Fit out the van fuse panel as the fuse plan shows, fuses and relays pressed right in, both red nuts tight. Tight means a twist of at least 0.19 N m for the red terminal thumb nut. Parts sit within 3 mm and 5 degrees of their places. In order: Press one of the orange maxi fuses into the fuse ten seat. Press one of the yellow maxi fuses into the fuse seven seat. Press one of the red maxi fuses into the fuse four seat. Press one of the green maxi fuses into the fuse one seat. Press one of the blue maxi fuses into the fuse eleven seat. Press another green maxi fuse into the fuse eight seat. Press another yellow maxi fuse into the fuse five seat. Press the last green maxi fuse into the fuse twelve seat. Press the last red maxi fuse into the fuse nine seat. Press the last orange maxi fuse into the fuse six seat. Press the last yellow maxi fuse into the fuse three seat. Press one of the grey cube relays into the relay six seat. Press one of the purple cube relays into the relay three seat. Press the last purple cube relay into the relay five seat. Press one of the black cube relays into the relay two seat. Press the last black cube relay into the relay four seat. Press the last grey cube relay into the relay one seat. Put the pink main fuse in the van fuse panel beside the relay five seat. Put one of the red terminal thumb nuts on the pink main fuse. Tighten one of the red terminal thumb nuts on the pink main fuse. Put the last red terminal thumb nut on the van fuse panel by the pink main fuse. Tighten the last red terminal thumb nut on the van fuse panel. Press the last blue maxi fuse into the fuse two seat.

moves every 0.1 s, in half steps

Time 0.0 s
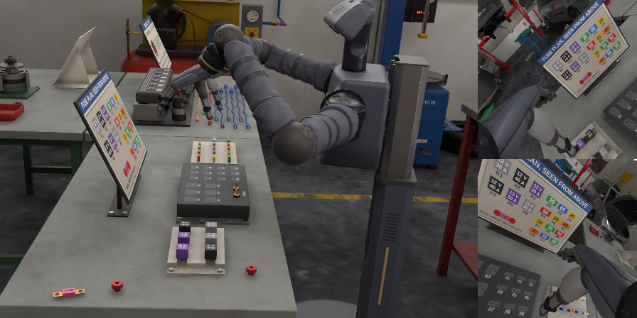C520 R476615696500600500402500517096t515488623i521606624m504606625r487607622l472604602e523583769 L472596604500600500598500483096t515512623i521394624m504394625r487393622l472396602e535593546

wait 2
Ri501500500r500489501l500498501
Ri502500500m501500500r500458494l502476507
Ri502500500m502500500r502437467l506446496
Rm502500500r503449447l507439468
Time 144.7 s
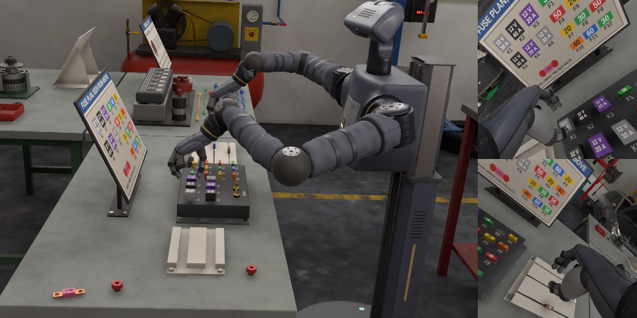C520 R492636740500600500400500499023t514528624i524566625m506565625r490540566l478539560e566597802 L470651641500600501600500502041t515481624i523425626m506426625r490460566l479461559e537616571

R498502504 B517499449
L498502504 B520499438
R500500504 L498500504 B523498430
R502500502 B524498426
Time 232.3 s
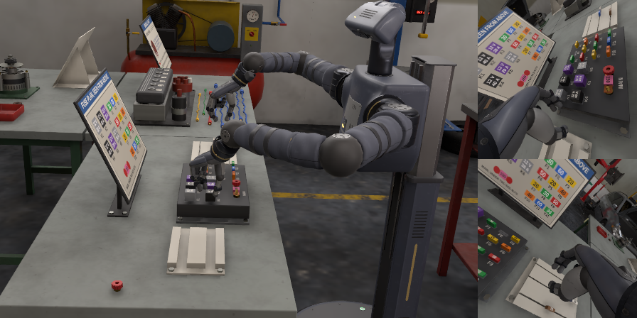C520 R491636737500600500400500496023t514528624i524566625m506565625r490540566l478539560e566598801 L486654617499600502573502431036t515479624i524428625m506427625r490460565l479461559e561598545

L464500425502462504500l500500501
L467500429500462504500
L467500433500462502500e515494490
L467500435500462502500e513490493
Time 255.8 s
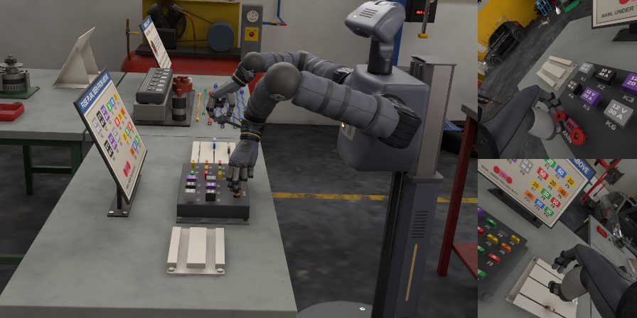C520 R491636737500600500400500496023t514528624i524566625m506565625r490540566l478539560e566597801 L507661644501600500533500594016t516468624i524437626m506436625r490460559l479460554e531573600

L500500498500606502500t500484495l500499498
L500500498500606502500t501484495i499507498
L498500498500606500500t501484495m500506498r499499499l500499499
L498500498500606500500e544488415
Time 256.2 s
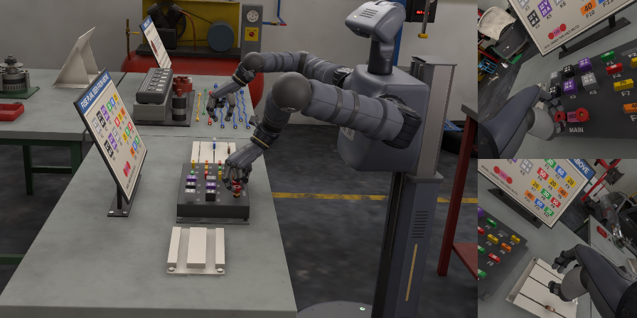C520 R491636737500600500400500496023t514528624i524566625m506565625r490540566l478539560e566597801 L507661644501600500594499533016t515468624i524438625m506436625r490459557l478459552e536574582

L498500498502606502500
L498500498502606500500r500498499e554488420
L498500498500604500500
L498500500500600500500e534460480
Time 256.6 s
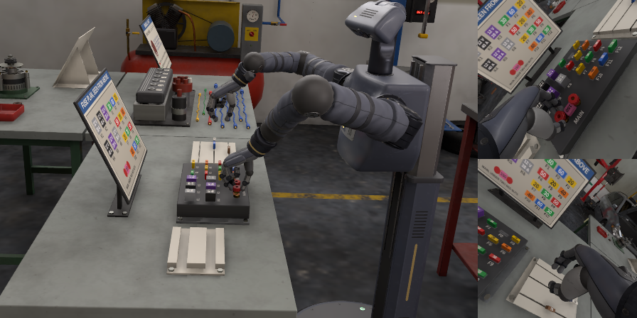C520 R491636736500600500400500496023t514528624i524566625m506565625r490540566l478539560e566597801 L507661644501600499590499457016t515468624i524438625m506436625r490457556l478458551e546571566

L496500500502574500500
L496500500504542502500
L496500502502524502500
L496500502500518500500
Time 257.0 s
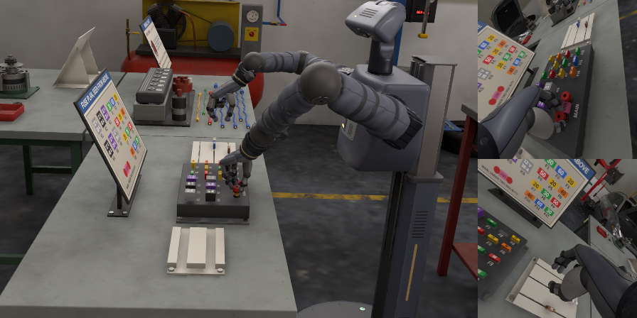C520 R491636736500600500400500496023t514528624i524566625m506565625r490540566l478539560e566597801 L507661644500600500568500426016t515469624i524439625m506437625r490457556l478458551e549563568

L496500502500518498500
L496498500500518500500e500464536
L494498501500518500500e499496506
L494500503502518500500
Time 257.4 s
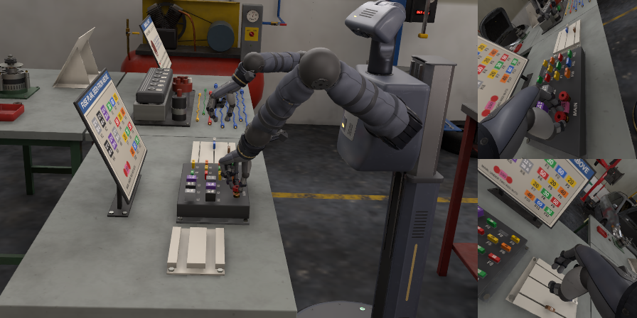C520 R491636737500600500400500496023t514528624i524566625m506565625r490540566l478539560e566597801 L507661644500600499555499417016t515469624i524439625m506437625r490457556l478458551e549558573

L496500502502518500500
L496500502502520500500
L496500502500522500500
L496500504500536500500m500504499e503594447
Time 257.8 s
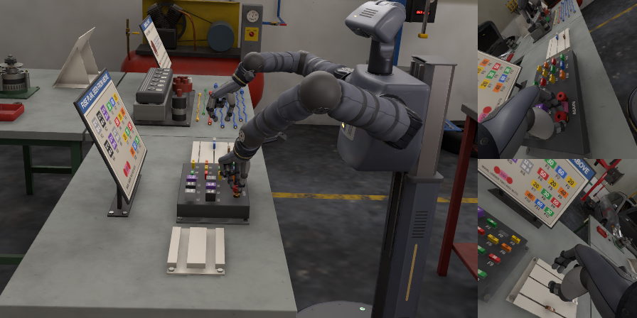C520 R491636736500600500400500496023t514528624i524566625m506565625r490540566l478539560e566597801 L507661644500600499542499409016t516469624i524439625m506437625r490457556l478458551e549570563

L496500502500554500500e499626450
L496500500502564500500t500484495i499505499m500503499e493624471
L496500502502564498500t500493498i500502499m500502499
L496500502502562498500t500501500i500500499m500500499
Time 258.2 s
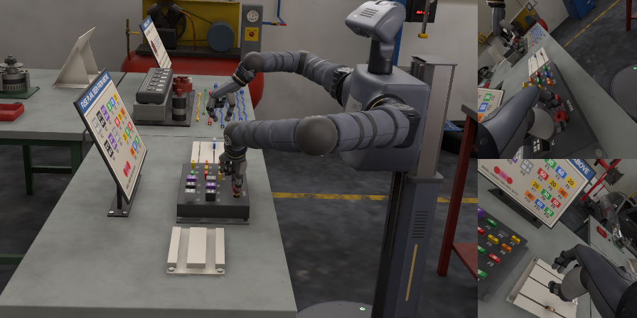C520 R491636736500600500400500496023t514528624i524566625m506565625r490540566l478539560e566597801 L507661643500600499499499400017t516469624i524438625m506437625r490457556l478458551e547592557

L498500504502526500500t499503500i500499499m500499499
L498500504502476500500t499503500i499498500m500497500
L500500500500446500500t498503500i500496501m500495501e519458486
L500500498500438500500t499503500i500495501r500501502l500501501
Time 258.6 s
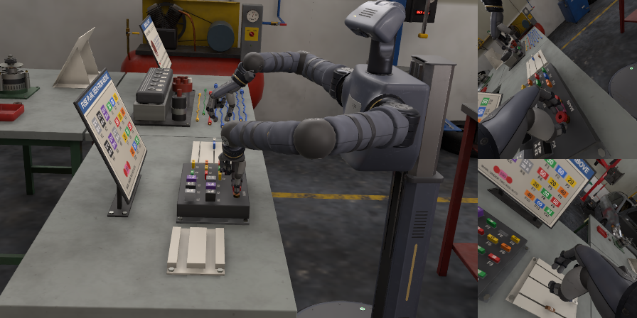C520 R491636737500600500400500496023t514528624i524566625m506565625r490540566l478539560e566597801 L507661644500600500500500400023t516473624i524436625m506435625r490457556l478458551e548591557

L500498500500438500500i500496500m500497500r500502506l501502505
L500498502500442500500i500497500r500501505l500501504e505432514
L502500502500446498500m500499500r500501503l501502504e502442516
L502500500502448498500r500500502l501502503e502482504
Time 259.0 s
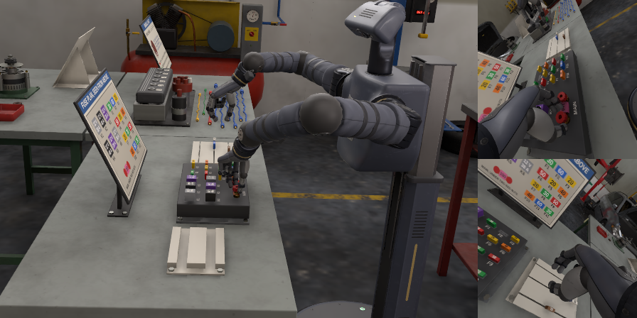C520 R491636737500600500400500496023t514528624i524566625m506565625r490540566l478539560e566597801 L507661644500600499548499412029t515476624i524431625m506431625r490459561l478460556e550578558

L502502500502450500500r500500502l501501503e505526485
L500500500500446500500r500500502e500554482
L500500498498432500500r500500502e489558495
L498500500498416500500r500500502l500500501
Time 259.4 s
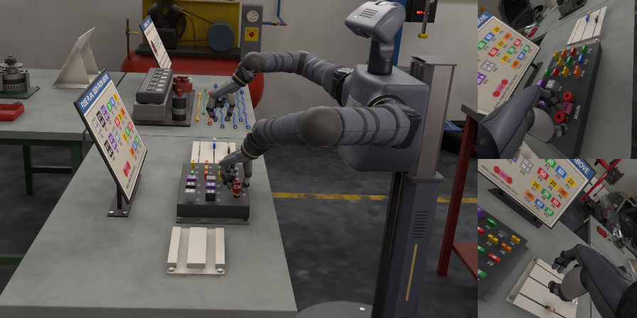C520 R491636736500600500400500496023t514528624i524566625m506565625r490540566l478539560e566597801 L507661644501600500580499440030t515476624i524431625m506431625r490459564l479461558e549587556

L498500502500404502500r500500502l500500501
L498500502500398502500e446516564
L500500500500394500500r500501501
L500500500498394500500e441512588
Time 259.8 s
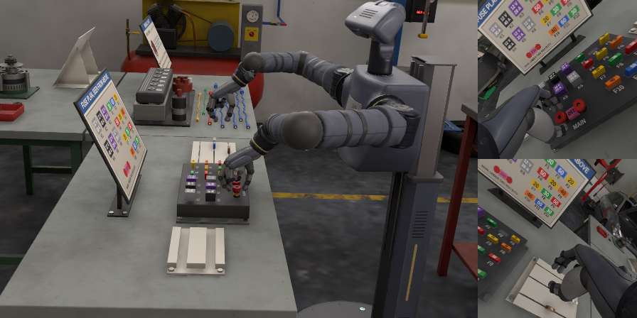C520 R491636737500600500400500496023t514528624i524566625m506565625r490540566l478539560e566598801 L507661644500600501600500500030t515476624i524431625m506431625r490459566l479461559e540592567

L500500502498394498500
L502500502498394498500e455488595
L502502502498394498500e464458602
L500498500496394498500t500498500i500502500m500501500e474464585
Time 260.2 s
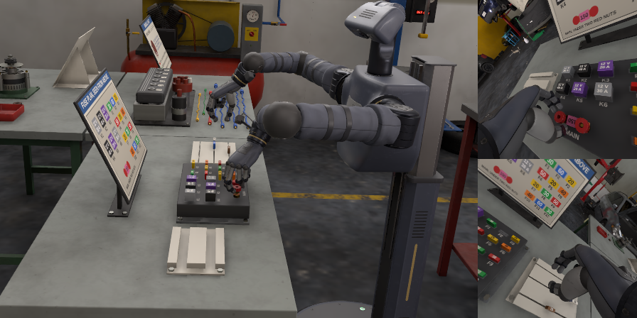C520 R491636736500600500400500496023t514528624i524566625m506565625r490540566l478539560e566597801 L507661644499600501563499578030t515476624i524431625m506431625r490460566l479461559e530590587

L502498500498394496500t500495500i500505500m500505500e483470574
L502500500500394498500i500505500e491466565
L505502506500420496500t500495500i500505500m500505500e504416582
L500500502500454498500t500496500i500506500m500505500e523378592
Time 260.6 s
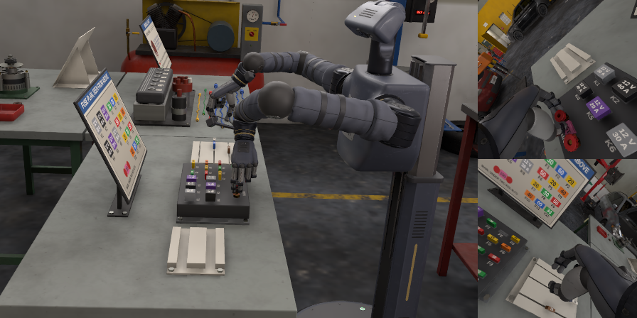C520 R491636736500600500400500496023t514528624i524566625m506565625r490540566l478539560e566597801 L507661644500600500500500600021t516472624i524435626m506435625r490460566l479461559e529579603

L498494498500470502500t499496500i499501500m499500500e523414566
L500494500500476502500t500500499i499503499m500501499e514460541
L498498500500478500500t501493498i499505498m500505498r500500499l500500499e512472537
L498498498500480500500t502488496i498510497m500508497r500500497l500500497e512474537
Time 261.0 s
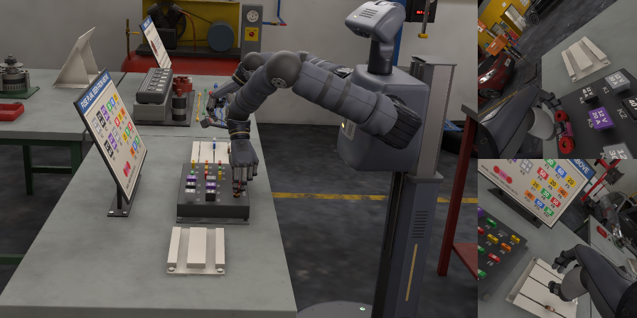C520 R491636736500600500400500496023t514528624i524566625m506565625r490540566l478539560e566597801 L507661644499600500476500597018t515470624i524436626m506436625r490460566l479461559e533566615

Lt502483495i498510497m500509497l501500497
Lt503483495r500500497
L500498500502500498500r500500497l501499497
hold
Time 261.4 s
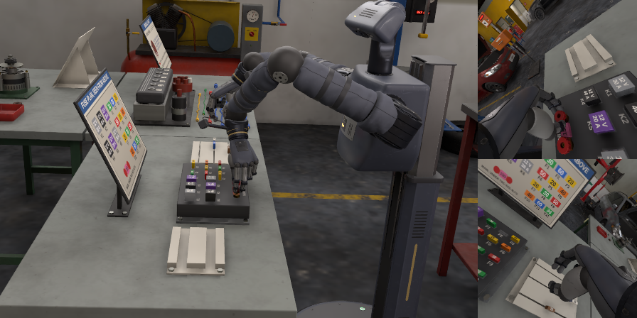C520 R491636737500600500400500496023t514528624i524566625m506565625r490540566l478539560e566597801 L507661644500600500471500596016t515468624i524437626m506437625r490460562l479461556e534564617

L500498500500500500500r500500497
L500498500500506500500r500500497l500500498
L502498500500528500500e498504482
L502498500500556500500e492518457
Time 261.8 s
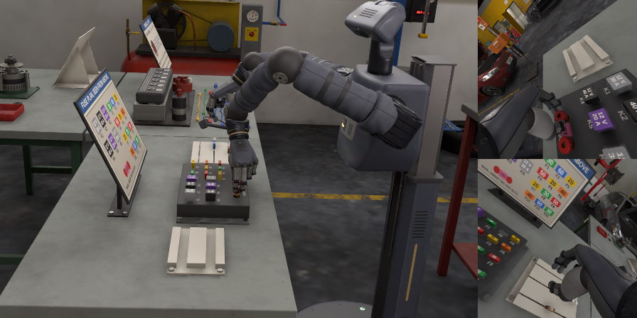C520 R491636737500600500400500496023t514528624i524566625m506565625r490540566l478539560e566597801 L507661644500600500480500598016t515468624i524437626m506437625r490460559l479460553e533565615

L500500498500582500500i498510497r500499498l500499499e487534435
L500500498500598500500e489546415
L500500500500604502500e495548408
L498500500500604502500t501484495r499499499l500499499e505534411
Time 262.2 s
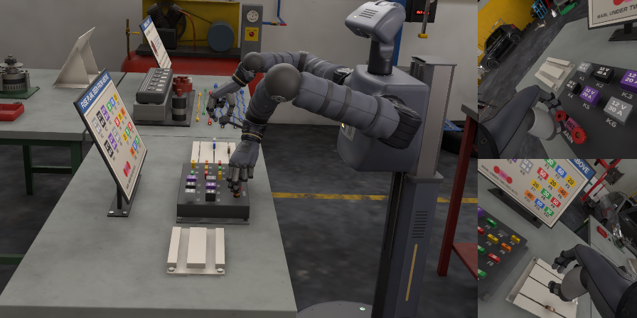C520 R491636737500600500400500496023t514528624i524566625m506565625r490540566l478539560e566597801 L507661644501600500547500588016t516469624i524437626m506438625r490459557l479459552e531573598

L498500500500604502500
L498498500500604502500
L498498500500604500500i499509497r500498499e538482420
L496500500502606500500
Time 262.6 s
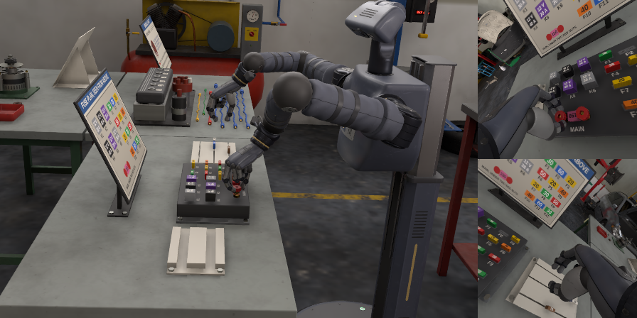C520 R491636736500600500400500496023t514528624i524566625m506565625r490540566l478539560e566597801 L507661644501600500595499530016t515469624i524438626m506438625r490458556l478458551e537573581

L498498500502606500500e552490416
L498498502502604502500
L498500502500604502500e544478453
L500500502500596500500
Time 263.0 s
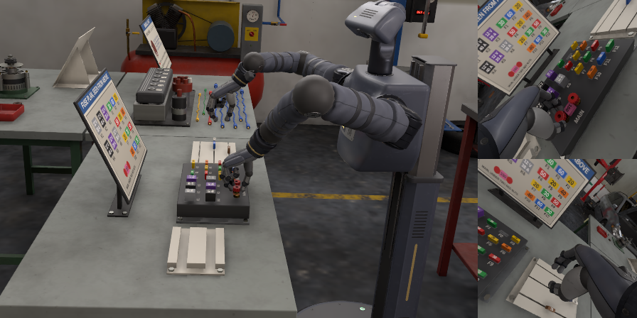C520 R491636736500600500400500496023t514528624i524566625m506565625r490540566l478539560e566597801 L507661644501600500592499462016t515469624i524438625m506438625r490457556l478458551e547570566

L498498502502566500500
L498498504502536500500
L500498504502522500500
L500498502502518500500
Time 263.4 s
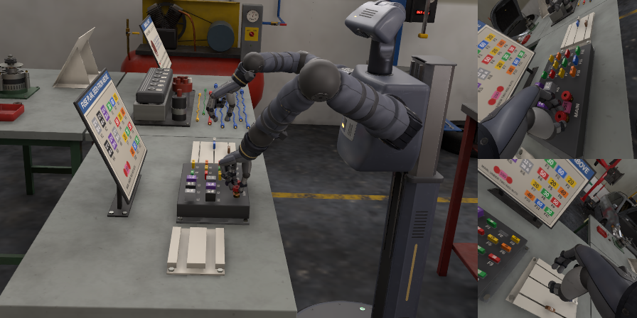C520 R491636736500600500400500496023t514528624i524566625m506565625r490540566l478539560e566597801 L507661644500600500566499425016t516469624i524438625m506438625r490457556l478458551e549562569

L500498504500518500500
L498498502500518500500e499474526
L498498502500518500500e498502500
L498498504500518500500
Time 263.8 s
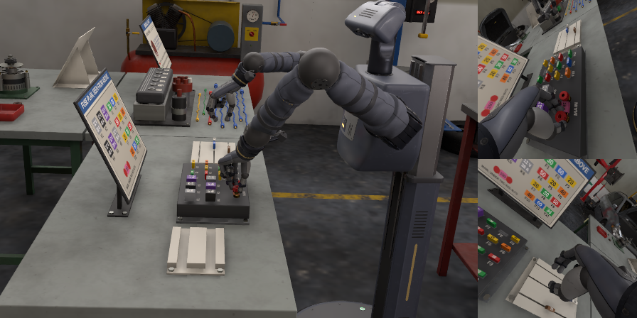C520 R491636737500600500400500496023t514528624i524566625m506565625r490540566l478539560e566597801 L507661644500600499555499417016t516470624i524438625m506439625r490457556l478458551e549558574

L500498504502520500500
L500498504502520500500
L500498504500522500500
L500498504500538500500t499483494i499507498m499505498e502602445
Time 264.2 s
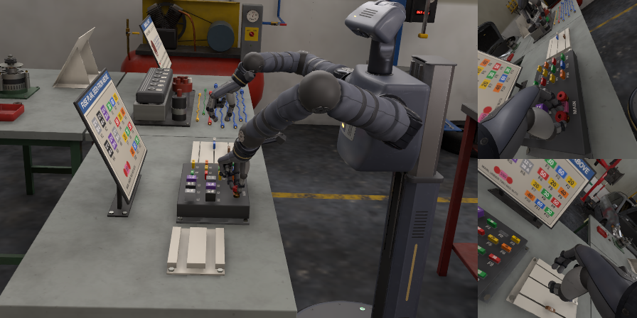C520 R491636736500600500400500496023t514528624i524566625m506565625r490540566l478539560e566597801 L507661644500600499542500409016t516470624i524438625m506439625r490457556l478458551e549570564

L500500504500556498500e499630448
L500498500502564498500t500484495i499505498m500504498e493622473
L500498502502566498500t500494498i499502499m501502499
L500498502502562500500t500501501i499500500m501500500
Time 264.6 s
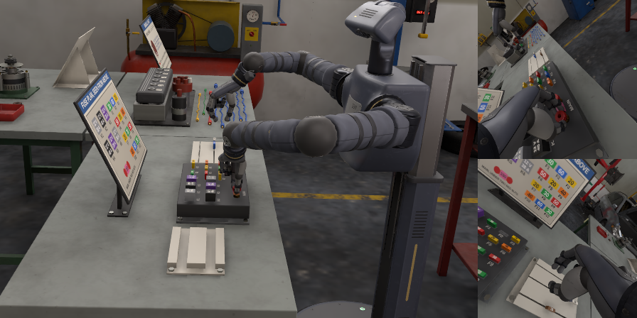C520 R491636736500600500400500496023t514528624i524566625m506565625r490540566l478539560e566597801 L507661644500600500498500400017t516470624i524438625m506438625r490457556l478458551e547593557

L500498502500522500500t500503501i500499500m500499500
L502500502500472498500t499503500i500498500m500497500
L502500500500444498500t500503500i500496500m500495500e519456486
L502500498500438500500t500504499i500494500m500494500r500501504l500500502
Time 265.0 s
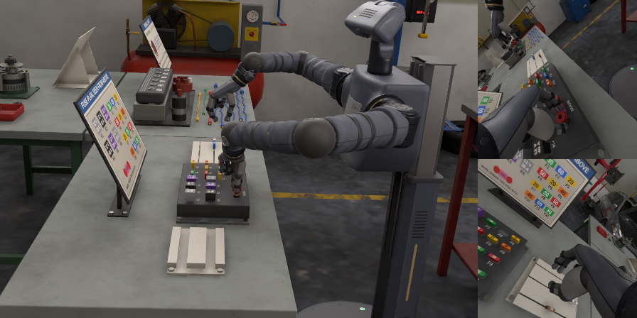C520 R491636737500600500400500496023t514528624i524566625m506565625r490540566l478539560e566597801 L507661644500600500501500400022t516474625i524436625m506437625r490457556l478458551e548591557

L502498500500440500500t500502500m500495500l500501503
L502500502500442500500t499501500r500502507l501502506
L502500500500446500500e503450512
L502500500500448498500t499499500r500499503l500500503e500486504
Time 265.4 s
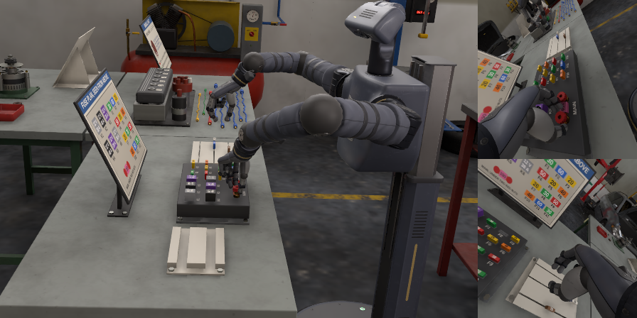C520 R491636737500600500400500496023t514528624i524566625m506565625r490540566l478539560e566597801 L507661644500600499544499410031t515476625i524431625m506431625r490459562l479460556e550579558

L502500500500450498500r500500502l500500502e501526490
L500500500500446500500r500500502l500500502e500558482
L498500498500430502500l501501502
L498500500500414502500
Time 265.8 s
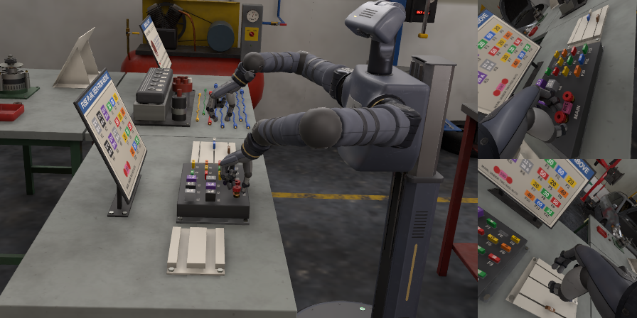C520 R491636736500600500400500496023t514528624i524566625m506565625r490540566l478539560e566597801 L507661644501600500581499441030t515476625i524431625m506431625r490459565l479461559e549588556

L498498502500404500500r500501501
L500500502500398500500
L500500502498394500500e438512581
L500500502498394500500
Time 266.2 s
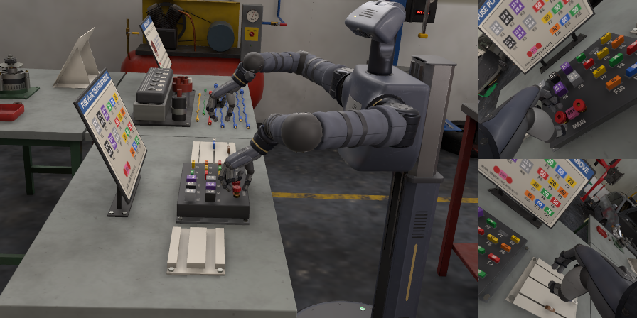C520 R491636737500600500400500496023t514528624i524566625m506565625r490540566l478539560e566597801 L507661644500600501599500512030t515476625i524431625m506431625r490460566l479461560e539592568

L500500500498394500500e447512596
L502502500498394498500e456486599
L502500500498394498500e466458600
L500500500498394498500t500496500i500503500m500502500e476466583
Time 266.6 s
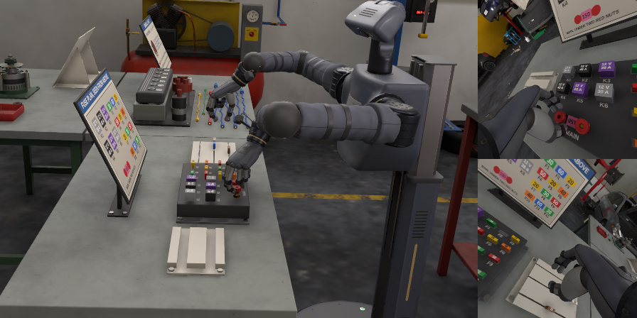C520 R491636736500600500400500496023t514528624i524566625m506565625r490540566l478539560e566597801 L507661644499600501561500579030t515476625i524431625m506431625r490460566l479461560e530590587

L500500500498394496500t500494500i500505500m500505500e484474576
L502498502498396496500t500494500i500505500e491460569
L505500506500424496500t500495500i499505500m500505500e509400588
L500498502500454500500t500500499i499505500m500505500e523380588
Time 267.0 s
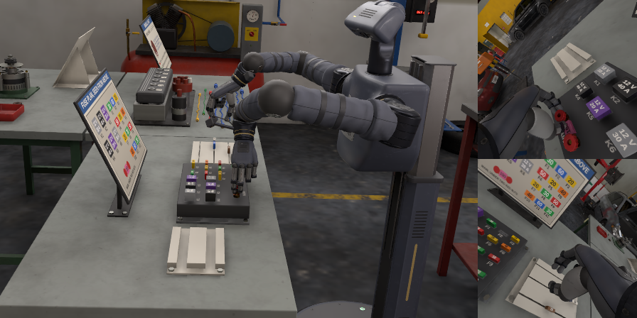C520 R491636736500600500400500496023t514528624i524566625m506565625r490540566l478539560e566597801 L507662644501600500500500600020t515470625i524435626m506435625r490460566l479461560e529578604

L498494498500468502500t500498499i499502499m500501499e522422562
L500496500500474500500t501491497i499504498m500503498r500500499l500500499e517458545
L500498500502476500500t502484496i499507498m499506497r500500497l500500497e514466543
L498498500500484500500i499507498m499507497l501500497e511476531
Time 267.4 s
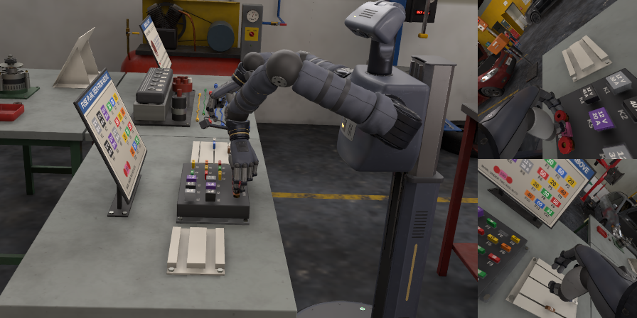C520 R491636737500600500400500496023t514528624i524566625m506565625r490540566l478539560e566597801 L507661644500600500476500597018t514469624i524436625m507436625r490460565l479461559e533565616

L500496500500494500500t502489497i499506498m500506498r500500497
L500496500500498500500t503490497i499506498m500506498r500500497l501499497
hold
Lr500500497l500500498
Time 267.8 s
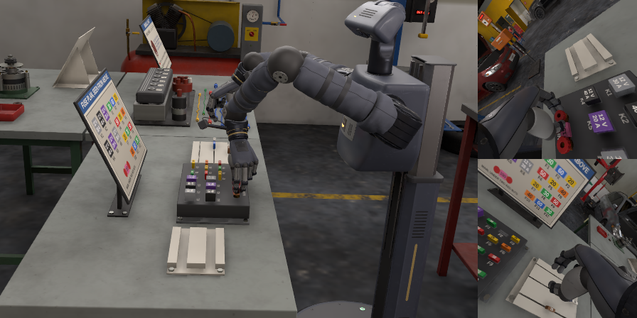C520 R491636736500600500400500496023t514528624i524566625m506565625r490540566l478539560e566597801 L507661644500600500471500596017t514468624i524436625m506436625r490460561l479460555e534564618

Lr500500497l500500498
hold
L500496498
Lr500499498l500499499
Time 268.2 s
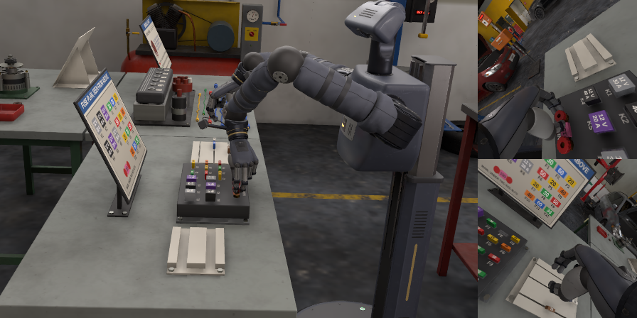C520 R491636737500600500400500496023t514528624i524566625m506565625r490540566l478539560e566597801 L507661644500600500471500596017t514468624i524436625m506436625r490460558l479460553e534564617

hold
hold
L502496498500526500500r499499499l500499499e498504480
L502496498500556500500e492516457
L502498498500580500500r499498499e489528433
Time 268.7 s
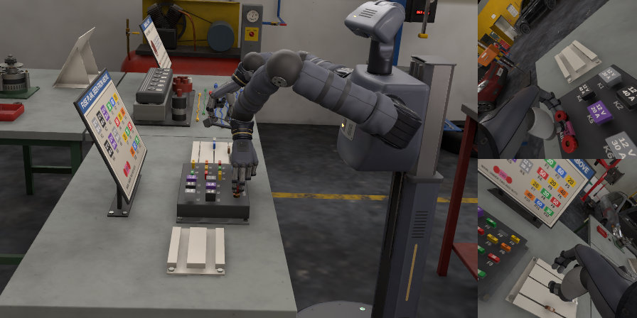C520 R491636737500600500400500496023t514528624i524566625m506565625r490540566l478539560e566597801 L507661644500600500491500600017t516468624i524436625m506437625r490459556l478459551e533566613

L502498498500596500500e489544415
L500498498500604500500t500488497e495548408
L498498498500606502500t500486496i499507498e505536411
L498496500500604502500t500484495i499508498m500506497
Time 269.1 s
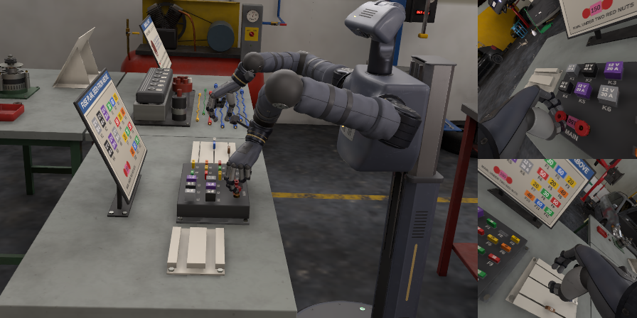C520 R491636737500600500400500496023t514528624i524566625m506565625r490540566l478539560e566597801 L507661644501600500569499573017t516469624i524437625m506437625r490457556l478458551e532575594

L498498500500604502500t501483494
L498498500500606502500e538484418
L498496500500606500500
L498496500502606500500e552488414
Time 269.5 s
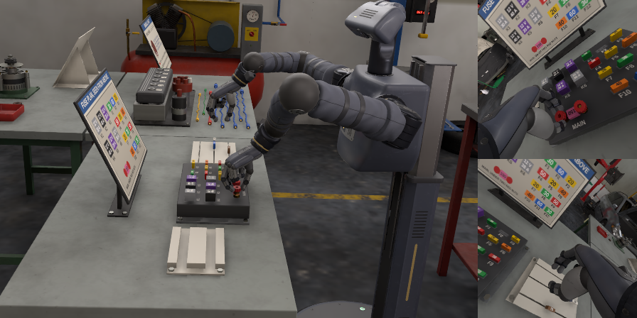C520 R491636736500600500400500496023t514528624i524566625m506565625r490540566l478539560e566597801 L507661644501600499599499512016t515469624i524437625m506437625r490457556l478458551e539573577

L498498500502606500500
L498498500502604500500e547478447
L500498502502598500500
L498496502502570502500e519452510
